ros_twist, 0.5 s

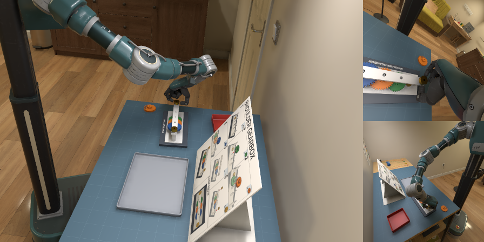R 502 -145 63, 0 1 -100, -75 66 0, 17, tips 17 24 107, 17 69 107, 7 44 75, -10 40 66, -21 40 59. Base. Camera 84 -1275 801, 30 77 -57, 94 -32 7

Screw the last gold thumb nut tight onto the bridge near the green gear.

twist: {linear: {x: -0.001, y: -0.001, z: 0.001}, angular: {x: 0.00, y: 0.00, z: 0.00}}
gripper: {position: 0.010}
thumb: {thumb_x: 0.002, thumb_y: 0.010, thumb_z: -0.002}
index: {index_x: 0.002, index_y: -0.010, index_z: 0.000}
middle: {middle_x: 0.000, middle_y: 0.000, middle_z: 0.000}
ring: {ring_x: 0.000, ring_y: 0.000, ring_z: 0.000}
little: {little_x: 0.000, little_y: 0.000, little_z: 0.000}
cmd_vel: {linear: {x: 0.000, y: 0.000}, angular: {z: 0.000}}
